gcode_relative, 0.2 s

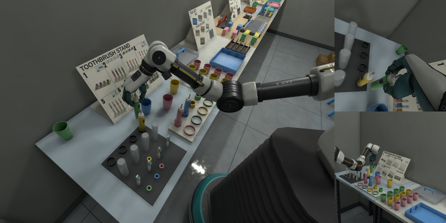R 665 -258 161, 1 1 -100, 84 55 1, 20, tips 15 29 124, 24 64 125, 6 64 125, -10 43 56, -22 42 51. Base. Camera 544 195 643, -2 -65 -76, -100 -6 8

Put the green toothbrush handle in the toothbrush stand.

G91 G1 X-38.9 Y-20.4 Z-0.5 A0.1 B-0.1 C1.0 S5.4
